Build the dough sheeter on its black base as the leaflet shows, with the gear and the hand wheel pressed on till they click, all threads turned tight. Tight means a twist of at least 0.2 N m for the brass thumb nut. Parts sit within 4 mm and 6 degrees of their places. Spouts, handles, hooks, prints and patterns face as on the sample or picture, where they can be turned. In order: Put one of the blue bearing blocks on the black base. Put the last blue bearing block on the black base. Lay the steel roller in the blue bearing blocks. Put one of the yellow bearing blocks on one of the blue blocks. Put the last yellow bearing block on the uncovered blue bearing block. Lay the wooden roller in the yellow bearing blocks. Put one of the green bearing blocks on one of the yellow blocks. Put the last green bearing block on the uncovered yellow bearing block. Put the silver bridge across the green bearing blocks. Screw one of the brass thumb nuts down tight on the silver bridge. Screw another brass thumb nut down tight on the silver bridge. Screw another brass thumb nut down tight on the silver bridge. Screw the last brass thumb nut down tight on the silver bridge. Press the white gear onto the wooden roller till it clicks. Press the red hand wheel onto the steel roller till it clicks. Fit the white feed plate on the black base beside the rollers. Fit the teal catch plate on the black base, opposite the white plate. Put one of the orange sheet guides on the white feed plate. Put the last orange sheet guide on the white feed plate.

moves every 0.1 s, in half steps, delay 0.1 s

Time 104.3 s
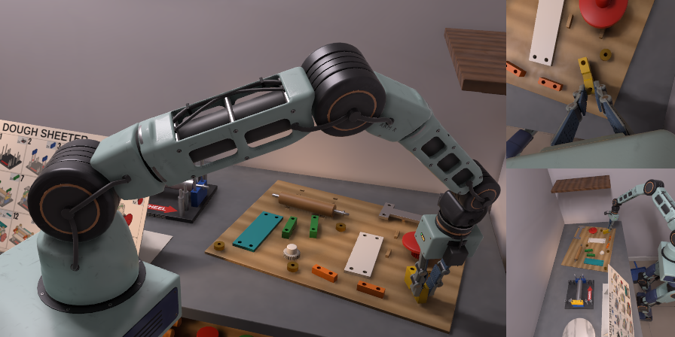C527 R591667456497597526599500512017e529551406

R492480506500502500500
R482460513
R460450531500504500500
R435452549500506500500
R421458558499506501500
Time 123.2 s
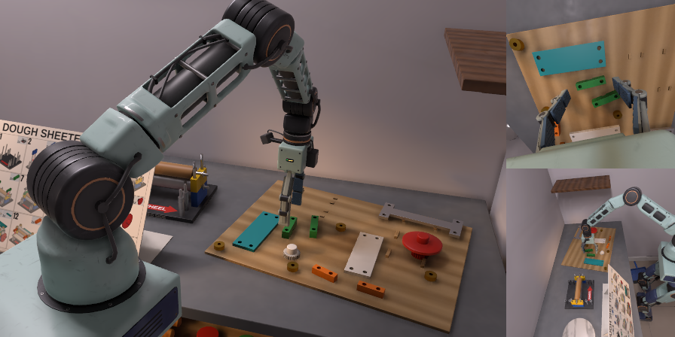C527 R528661521500600500534500594097e503542454

hold
hold
R501516499
R501532499
R501540499
R500538500
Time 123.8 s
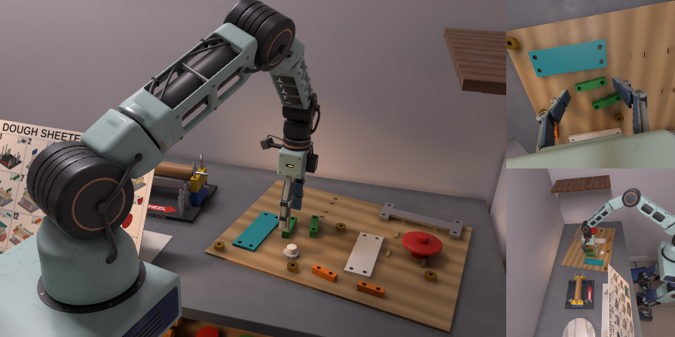C527 R529666521500600500534500594097e504544455

R500528500
R500516500
hold
hold
R500500500500498500460
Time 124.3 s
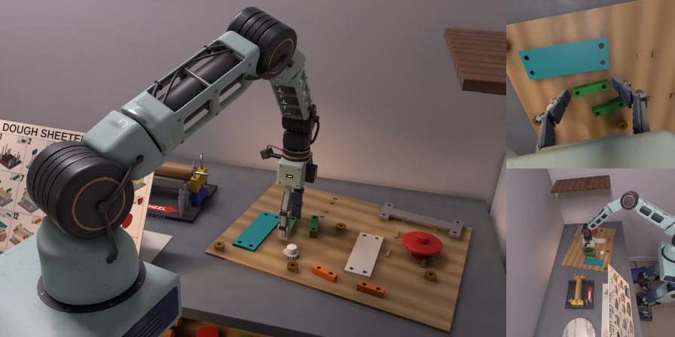C527 R529671521500600500534500594097e504548456

R500500500500498500460
R500500500500500500460
R500500500500500500460
R500500500500500500460
R500500500500500500490
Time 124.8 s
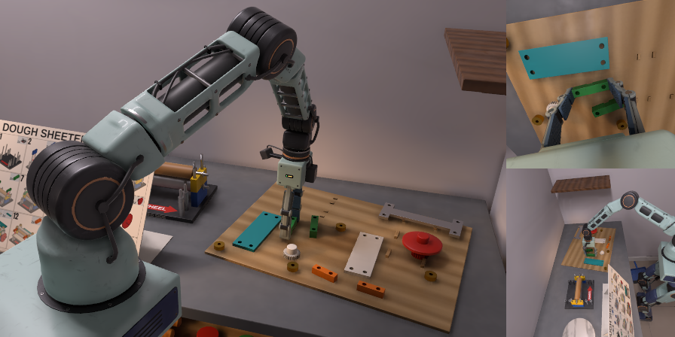C527 R529671521500600500533500594075e505548456

R500500500500500500490
R500500500500500500490
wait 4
R499476501
R494450503
R482424508
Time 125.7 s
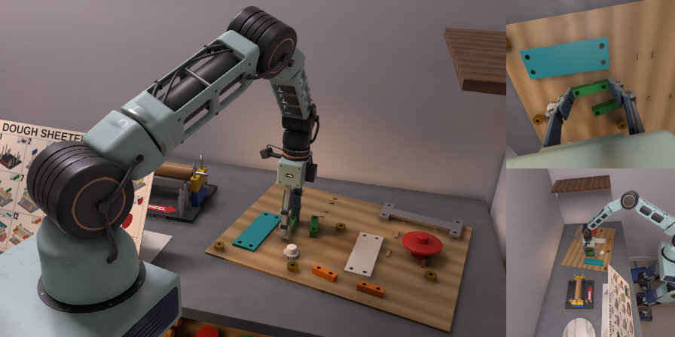C527 R528669521500600500533500594075e504547456

R467412515
R447416524
R430424531500498500500
R418438535
R415450538499498499500
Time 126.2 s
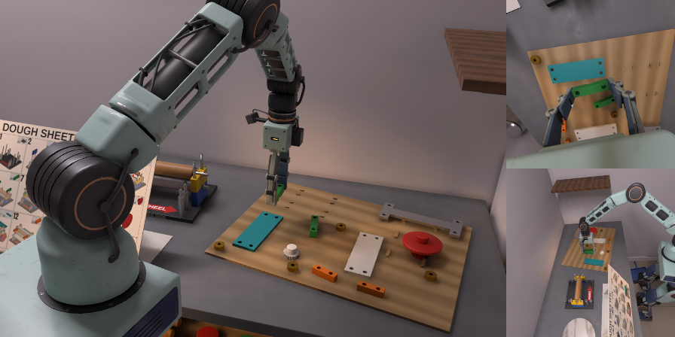C527 R517648526500600501533499595075e496534454

R411464540
R408470540499498501500
R404474542
R404480542500496500500
R401484544
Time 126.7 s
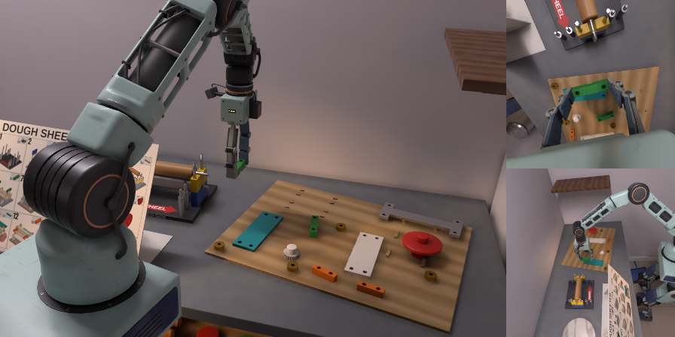C527 R493638536500600500531500595075e483529459

R402486543
R402486543501498501500
R402486543
R402486543500498500500
R402488540500498500500
